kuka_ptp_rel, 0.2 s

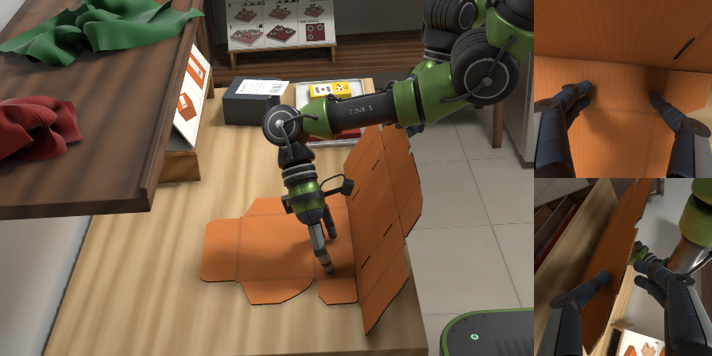R joints -46 -19 121 2 -79 -4, 365 88 187, 57 68 -46, 29 35 89, 31, tips 0 -25 145, 12 23 147, -12 23 147. L joints -7 20 57 -37 -96 -86, 512 225 22, -25 -2 -97, 0 100 -2, 81, tips 0 46 146, 12 -50 147, -12 -53 146. Torso joints 744. Base. Camera 525 1422 912, 6 -85 -52, -100 -2 -8

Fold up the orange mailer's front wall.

R: PTP_REL {A1 5.07, A2 5.41, A3 -1.64, A4 1.81, A5 -4.69, A6 -4.66}
R: GRIP(27.9)
L: GRIP(86.7)
L: SET_thumb({thumb_x 0.0, thumb_y 1.4, thumb_z 0.2})
